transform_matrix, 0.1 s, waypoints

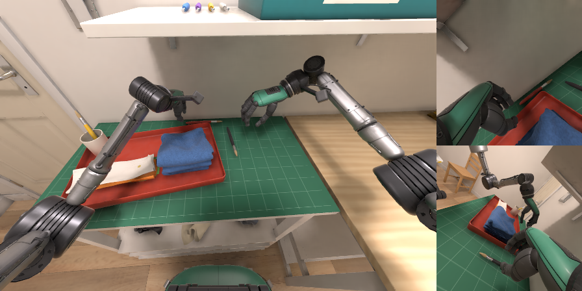R 578 -122 136, -1 26 -97, -11 96 26, 25, tips 15 26 124, 21 67 126, 4 67 125, -13 67 121, -28 70 109. L 624 136 137, 27 0 -96, -96 0 -27, 24, tips 15 -27 124, 21 -66 125, 4 -66 125, -13 -67 122, -27 -69 109. Base. Head 0 36. Camera 170 0 456, 68 0 -73, 0 -100 0
right matrix: -0.994 -0.105 -0.011 0.578 -0.104 0.961 0.256 -0.122 -0.016 0.256 -0.967 0.136; gripper: 0.025; thumb: 0.015 0.026 0.124; index: 0.021 0.067 0.126; middle: 0.004 0.067 0.125; ring: -0.013 0.067 0.121; little: -0.028 0.070 0.109
left matrix: -0.003 -0.963 0.269 0.624 -1.000 0.002 -0.002 0.136 0.001 -0.269 -0.963 0.137; gripper: 0.024; thumb: 0.015 -0.027 0.124; index: 0.021 -0.066 0.125; middle: 0.004 -0.066 0.125; ring: -0.013 -0.067 0.122; little: -0.027 -0.069 0.109
base: 0.000 0.000 0.000
head: 0.001 0.628

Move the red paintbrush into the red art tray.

right matrix: -0.995 -0.098 -0.017 0.578 -0.099 0.961 0.259 -0.122 -0.009 0.260 -0.966 0.136; gripper: 0.026; thumb: 0.015 0.025 0.124; index: 0.021 0.068 0.126; middle: 0.004 0.068 0.125; ring: -0.013 0.068 0.122
left matrix: -0.009 -0.960 0.280 0.635 -1.000 0.008 -0.005 0.124 0.002 -0.280 -0.960 0.130; gripper: 0.025; little: -0.027 -0.070 0.109
